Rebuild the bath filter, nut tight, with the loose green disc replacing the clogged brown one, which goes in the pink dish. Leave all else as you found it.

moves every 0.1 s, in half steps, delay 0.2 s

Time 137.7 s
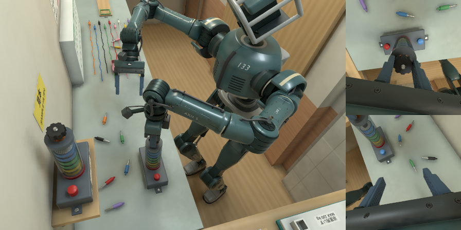C547 R473666423501580440400500498080e484627530 L500668372499600500512500599036e571627351

hold
L500500500500474500500
L500500500500430500500e502490502
L500500500500400500500
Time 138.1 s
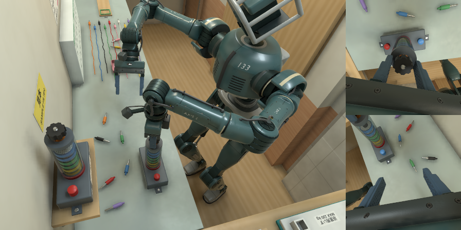C547 R473666423501580440400500498080e484627530 L500669372500600500513500599045e571627351

L500498500500390500500
L500500500500388500500e502488502
L500500500500388502500
L500498500500388502500
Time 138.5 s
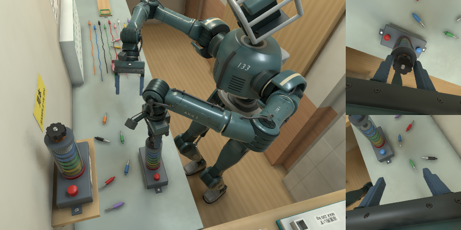C547 R473666423501580440400500498080e484627530 L500669372500600500450500587045e571626352

L500500500500390500500e502490502
L500500500500388500500
L500500500500388500500
L500500500500388500500e504490503
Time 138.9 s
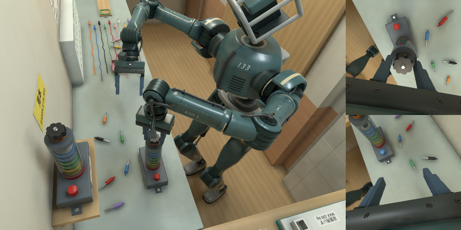C547 R473666423501580440400500498080e484627530 L500669372500600500402500522045e572623352

L500500500500388500500
L500498500500390502500
L500500500500390502500e504486503
L500500500500388500500
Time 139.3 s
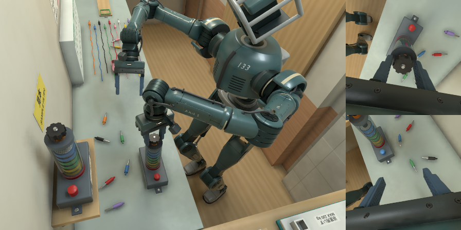C547 R473666423501580440400500498080e484627530 L500669372500600500419500442045e572621353

L500500500500388500500
L500500500500390500500e503486505
L500500500500388500500
L500498500500388502500
